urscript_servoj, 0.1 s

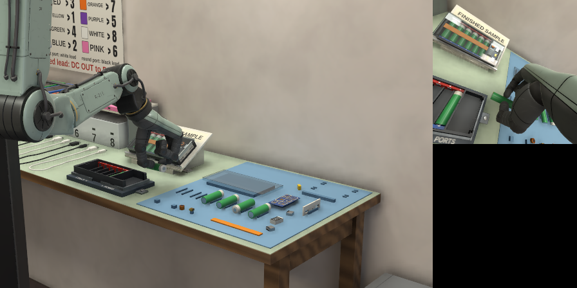R joints -82 -18 114 -16 -66 33, 164 356 56, -5 -3 -100, 61 79 -5, 4, tips 22 39 129, 24 71 132, 8 54 76, -13 51 68. Torso joints 800. Camera 739 -1201 596, -25 93 -28, 96 26 0
servoj([-1.4275, -0.3087, 1.9866, -0.2864, -1.1534, 0.5712])
rq_move(247)
set_thumb([0.022, 0.039, 0.129])
set_index([0.024, 0.071, 0.132])
set_middle([0.008, 0.054, 0.076])
set_ring([-0.013, 0.051, 0.068])
set_torso([0.800])

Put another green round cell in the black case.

servoj([-1.3929, -0.2972, 1.9879, -0.1071, -1.1368, 0.2360])
rq_move(255)
set_thumb([0.023, 0.049, 0.125])
set_index([0.026, 0.061, 0.127])
